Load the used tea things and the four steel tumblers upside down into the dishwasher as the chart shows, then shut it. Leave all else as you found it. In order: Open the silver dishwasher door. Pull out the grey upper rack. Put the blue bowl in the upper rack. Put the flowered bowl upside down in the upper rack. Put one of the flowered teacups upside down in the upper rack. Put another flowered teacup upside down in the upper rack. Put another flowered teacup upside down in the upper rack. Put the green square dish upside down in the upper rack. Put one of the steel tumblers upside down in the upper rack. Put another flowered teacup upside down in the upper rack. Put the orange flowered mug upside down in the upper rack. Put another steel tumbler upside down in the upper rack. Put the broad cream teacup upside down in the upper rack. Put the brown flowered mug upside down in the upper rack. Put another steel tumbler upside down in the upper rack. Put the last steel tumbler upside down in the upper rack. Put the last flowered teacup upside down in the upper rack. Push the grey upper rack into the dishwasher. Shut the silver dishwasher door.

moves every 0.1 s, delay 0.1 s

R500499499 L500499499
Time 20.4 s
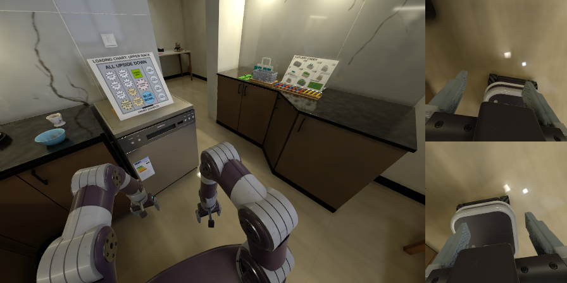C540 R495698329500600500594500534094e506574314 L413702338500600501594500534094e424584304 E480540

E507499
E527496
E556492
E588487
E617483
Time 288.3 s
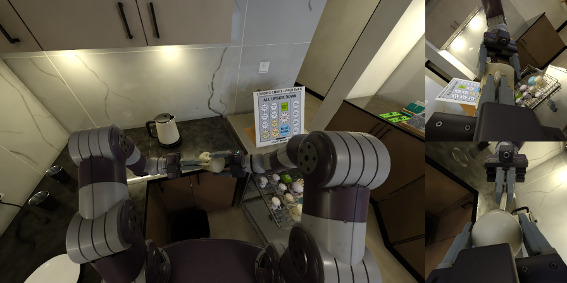C543 R500621341410536525478413544073e550545285 L490616339600499506505582444009e440556303 E500543

R500520498e500522500 L500520498e500521500
R500521499e500522501 L500521499e500522501
R500521500e500522501 L500521500e500522501
R500520499e500522500 L500520499e500521499
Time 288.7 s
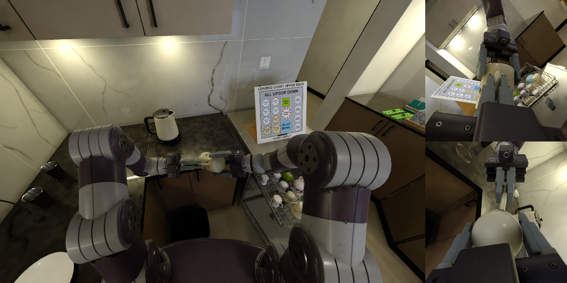C543 R500621341410536525478413544073e550545285 L490616339600499506505582444009e440556303 E500543

R500520499e500522499 L500520499e500521499
R500522498e500523501 L501521498e500522500
R501521499e500523501 L501521499e500521500
R500520499e500522500 L500520499e500521499
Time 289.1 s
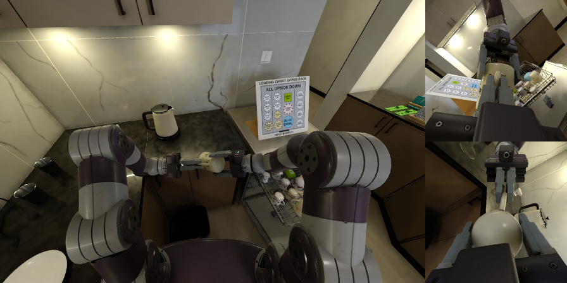C543 R500621341410535525478413544073e550545285 L490616339600499506504583444009e440556303 E500543

R500520499e500522499 L500520499e500521499
R500521499e500522500 L500520499e500521500
R501521499e500523501 L501521499e500521501
R500521499e500522500 L500520499e500521500
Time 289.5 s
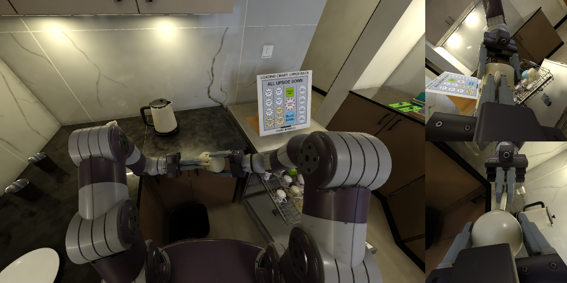C543 R500621342410535525478413544073e550545285 L490616339600499506504583444009e440556303 E500543

R500518499e500520498 L500517499e501519497
R500513499e500518495 L500512498e501516495
R501506499e500511496 L501506498
hold
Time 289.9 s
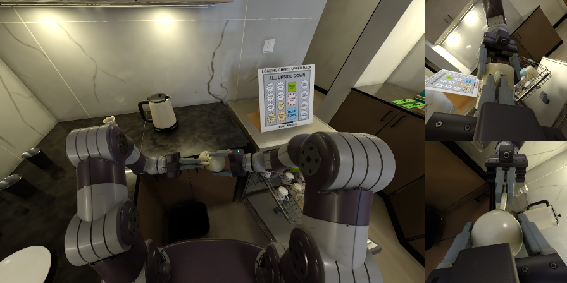C543 R500619341410535524478413544073e550545284 L490614339600499506505582444009e441556302 E500543

R500500499 L500499499
hold
R500500499
hold
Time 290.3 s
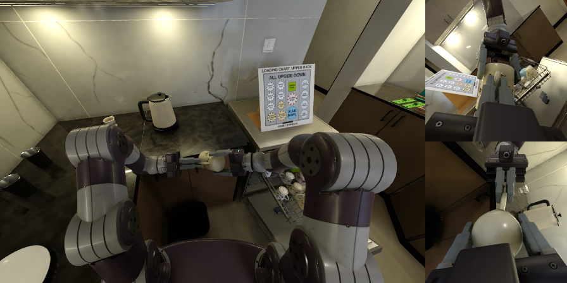C543 R500619341410535525478413544073e550546284 L490614339600499506504582444009e441556302 E500543

L500500499500500500531
hold
hold
hold
R508498499500500500500 L491499499500499500500
